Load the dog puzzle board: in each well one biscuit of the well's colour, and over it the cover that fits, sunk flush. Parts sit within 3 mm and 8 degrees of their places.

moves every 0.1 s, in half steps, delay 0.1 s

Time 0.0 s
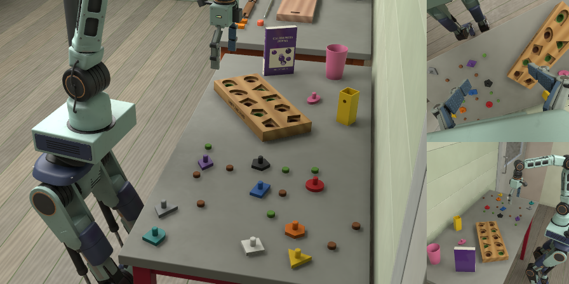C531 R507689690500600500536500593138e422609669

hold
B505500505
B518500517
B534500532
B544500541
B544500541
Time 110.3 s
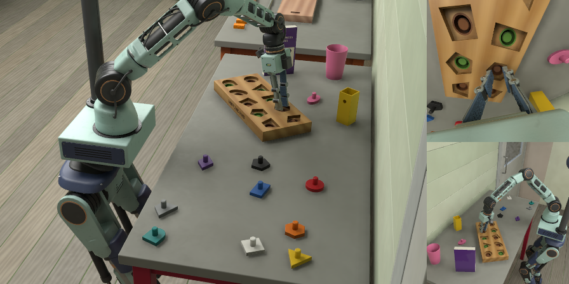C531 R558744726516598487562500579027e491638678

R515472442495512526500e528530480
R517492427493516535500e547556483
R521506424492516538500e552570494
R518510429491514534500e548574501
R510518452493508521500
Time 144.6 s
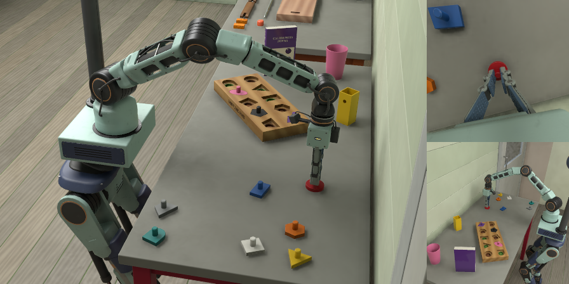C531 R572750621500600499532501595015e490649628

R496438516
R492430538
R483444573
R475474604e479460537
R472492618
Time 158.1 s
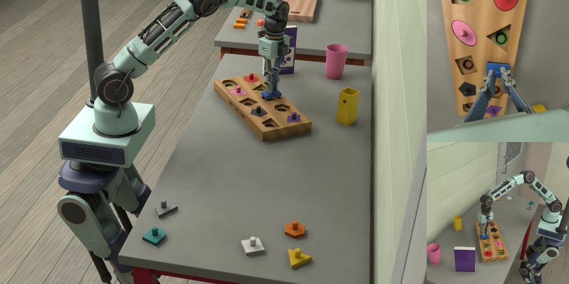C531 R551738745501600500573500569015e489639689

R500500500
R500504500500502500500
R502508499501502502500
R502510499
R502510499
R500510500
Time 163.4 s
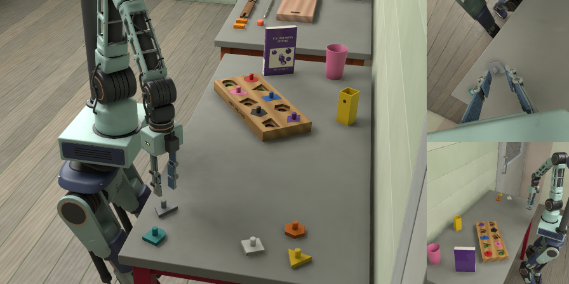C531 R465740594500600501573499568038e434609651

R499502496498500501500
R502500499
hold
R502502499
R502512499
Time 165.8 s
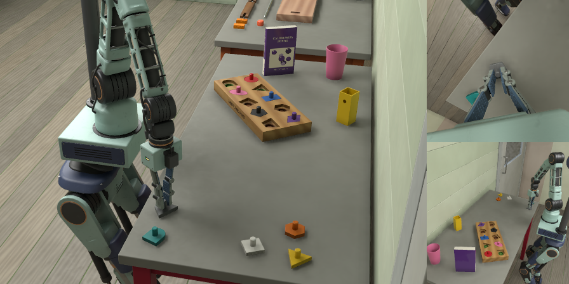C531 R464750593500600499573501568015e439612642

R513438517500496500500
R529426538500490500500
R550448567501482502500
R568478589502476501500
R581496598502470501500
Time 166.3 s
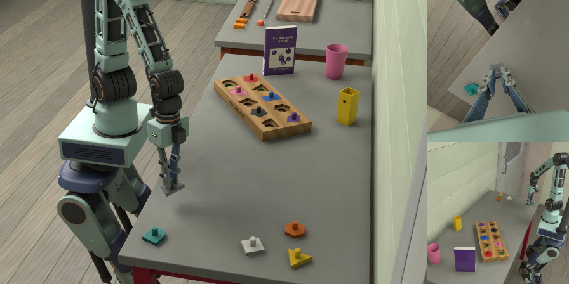C531 R471736601500600498568502573015e432608656

R582500596502466499500
R577502599502464499500
R573502606503462497500
R573502608503460497500
R577502605502460499500
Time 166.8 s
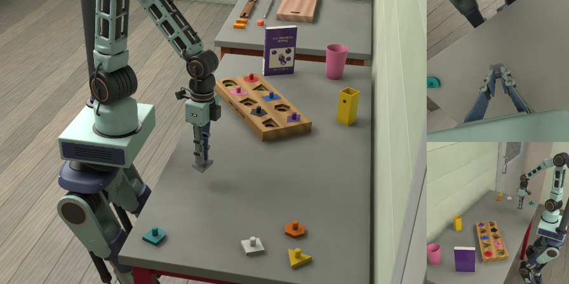C531 R492735628499600498541502591015e433608661

R580502602502458499500
R580502602504458499500
R578500603504458499500
R580502602502460499500
R580502602502462499500
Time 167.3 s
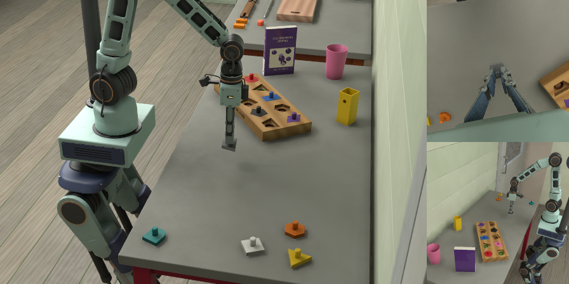C531 R513735656499600499503501600015e445610660

R578500601502462499500
R575500600501464498500e572528499
R578502601501468498500
R573502592501474498500
R565506584502478499500
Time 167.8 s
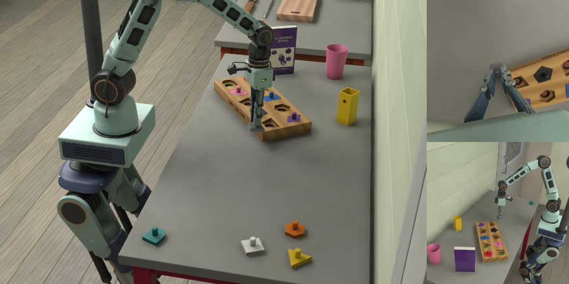C531 R535735684499600499469501595015e465618660

R546512560502484499500
R526518532501492498500
R509512512
hold
hold
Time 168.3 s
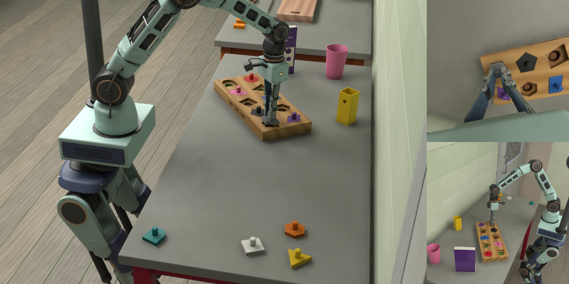C531 R545738698500600499458501591015e477625663

R500500500500498500500
R500500500
R502502499
R502506499
R502508499
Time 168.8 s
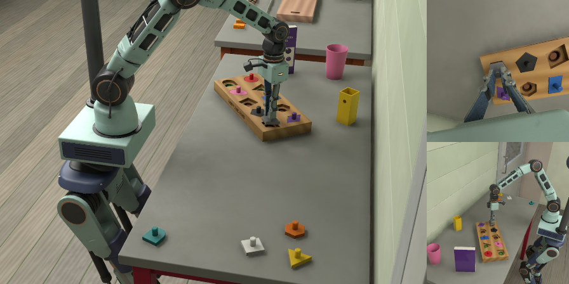C531 R546738698500600499457501590015e477625663

R500510500
R500510500
R500510500
R500508500
R500508500
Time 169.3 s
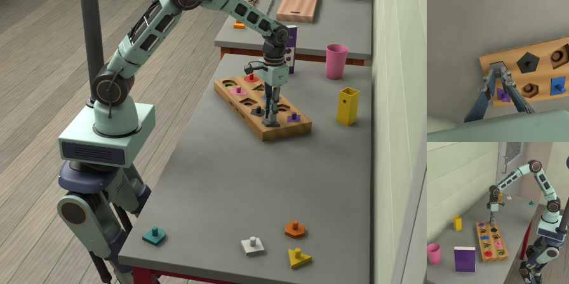C531 R546741698500600499457501590015e479626663

R500510500
R500510500
R500508500
hold
hold
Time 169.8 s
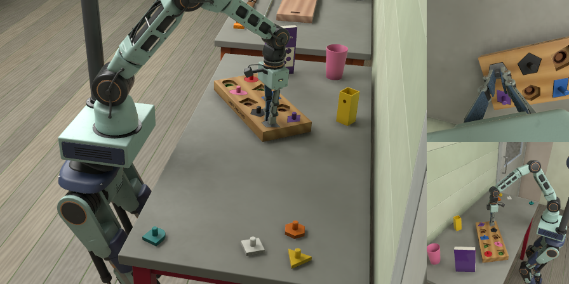C531 R546743698500600499457501590015e480626664

R500500500500500500511
hold
hold
hold
hold
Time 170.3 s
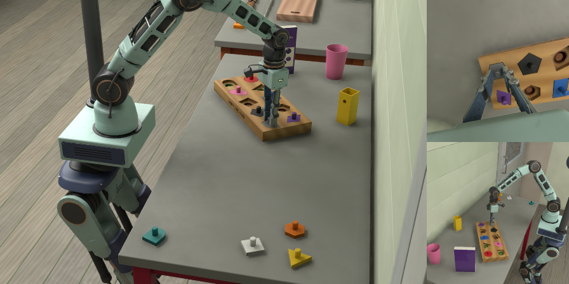C531 R546743698500600499457501590026e480626664

hold
R500484500
R499462498
R500430492
R500416477500500500512
R503434437
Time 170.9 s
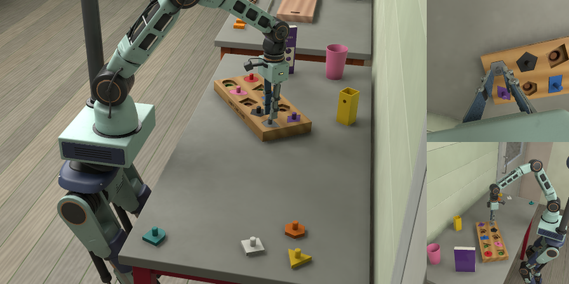C531 R546735697500600499457501590026e476624663

R505470397
R507496376
R507510374501500502500
R507516376
R508516371
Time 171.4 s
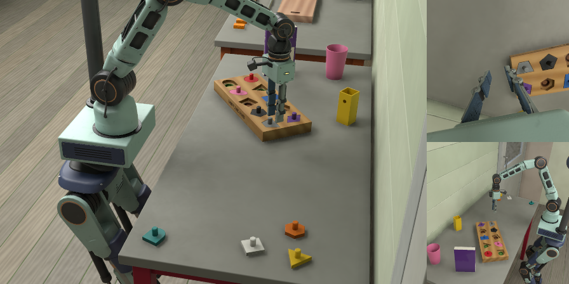C531 R547727671500600500457500590038e469620654

R506516372e501512450
R505516374e502514448
R507514374
R507514376
R506516372
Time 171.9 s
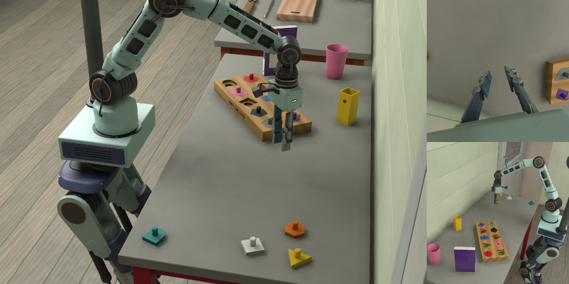C531 R548731639500600500457500590038e469623641

R506516372
R507514374
R506514372
R507514374
R508516378
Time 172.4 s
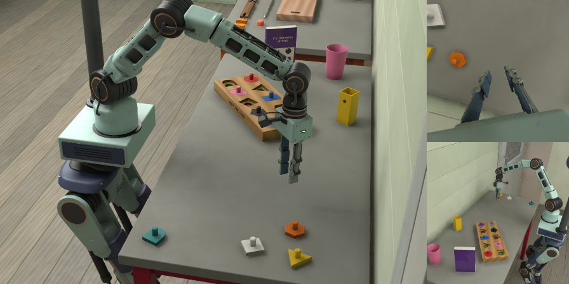C531 R550735600499600500457499590038e473633626

R506516386
R505516399
R505518428
R503520458
R502512483
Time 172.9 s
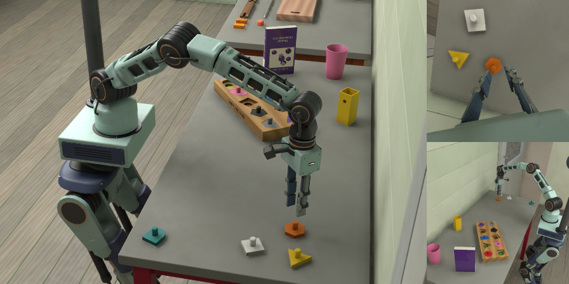C531 R551739573499600500457499590038e478647613

hold
hold
hold
R501512502
R501526502
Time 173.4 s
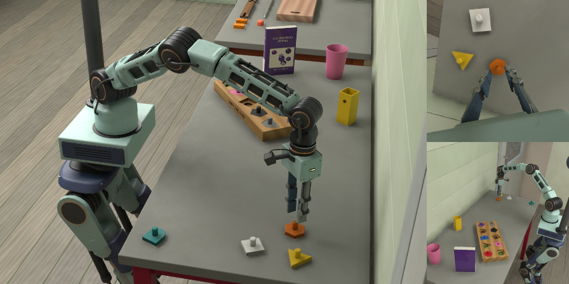C531 R551741569500600500457500590038e478649612

R502534501
R502534501499500498488
R501528502
R500518500
R500508500
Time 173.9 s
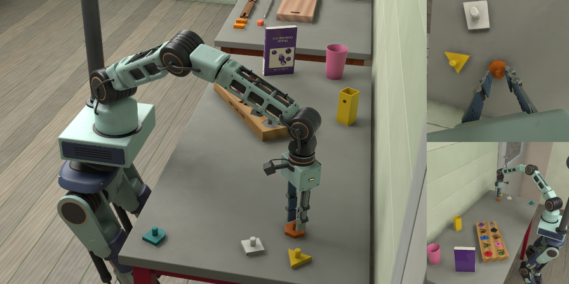C531 R552749570500600499457501590029e479651611

R500504500
hold
R500500500500502500486
hold
hold
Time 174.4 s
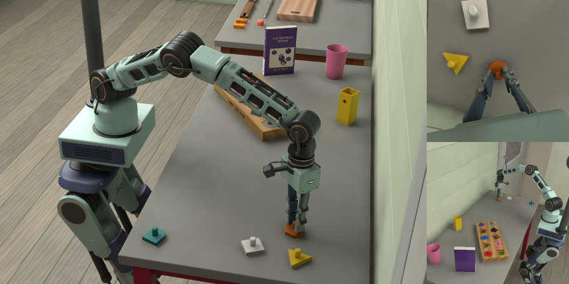C531 R552751570500600499458501591025e479651611

hold
hold
hold
R500500500500498500496
hold
hold
